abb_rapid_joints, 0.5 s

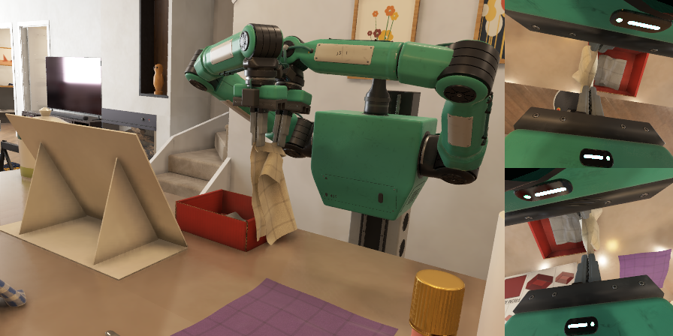R joints 123 24 -99 87 -58 98 62, 567 -83 1161, -4 0 -100, 0 100 0, 2. L joints 123 8 -89 95 110 -93 87, 482 -80 1153, 22 1 -97, -1 -100 -1, 3. Torso joints 551. Base. Camera 1329 427 1286, -81 -55 -20, -57 82 6
T_ROB_R: MoveAbsJ [123.5,24.4,-98.6,86.6,-58.1,98.2,62.4], vmax, fine, tool0;
T_ROB_R: g_MoveTo 2.2;
T_ROB_L: MoveAbsJ [123.1,8.2,-88.6,95.4,110.1,-92.8,87.0], vmax, fine, tool0;
T_ROB_L: g_MoveTo 2.5;
Set_torso [551.1];
Set_base [0.0,0.0,0.0];

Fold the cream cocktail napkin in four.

T_ROB_R: MoveAbsJ [122.5,29.2,-99.4,90.2,-59.9,97.7,60.9], vmax, fine, tool0;
T_ROB_R: g_MoveTo 4.6;
T_ROB_L: MoveAbsJ [121.7,3.4,-89.3,92.5,108.7,-91.4,88.5], vmax, fine, tool0;
T_ROB_L: g_MoveTo 0.0;
